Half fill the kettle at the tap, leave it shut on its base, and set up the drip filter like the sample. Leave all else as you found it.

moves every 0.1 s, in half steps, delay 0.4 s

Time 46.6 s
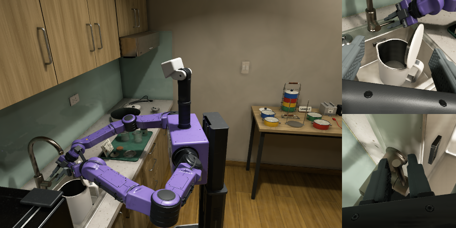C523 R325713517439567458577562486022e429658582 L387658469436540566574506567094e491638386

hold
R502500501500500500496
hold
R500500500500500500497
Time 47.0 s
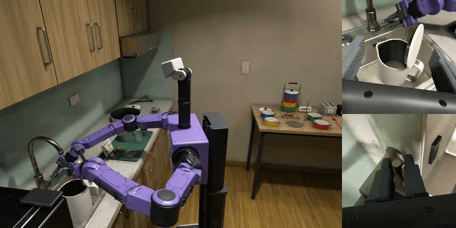C523 R325713517439567458577562486014e429658582 L387658469436540566574506567094e491638386

hold
R500498500503496503497
R498490499509490506500
R499482498516480510500
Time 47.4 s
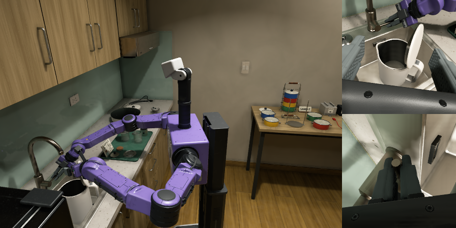C523 R325713517439567458577562486010e429658582 L387658469436540566574506567094e491638386

R499472498524470517505
R498462493533460523500
R496460491540452529505
R495460488545448533500
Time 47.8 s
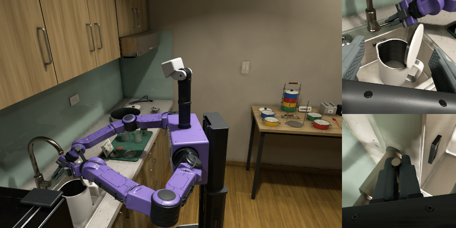C523 R325712517439567459577563489010e429657582 L387658469436540566574506567094e491638386

R493464486547446535505
R490468485549444534500
R488472484549444534500
R488476484549444534500
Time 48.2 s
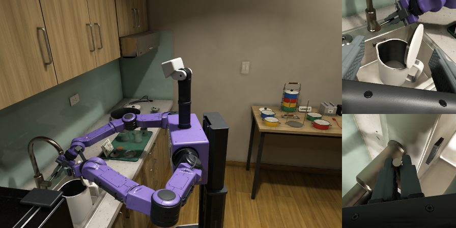C523 R326708516439567458570571511011e429655582 L387658470436540566574506567094e491638386

R485480486547446533500
R483484485547446533500
R483486487547446533505
R481488485549446534500
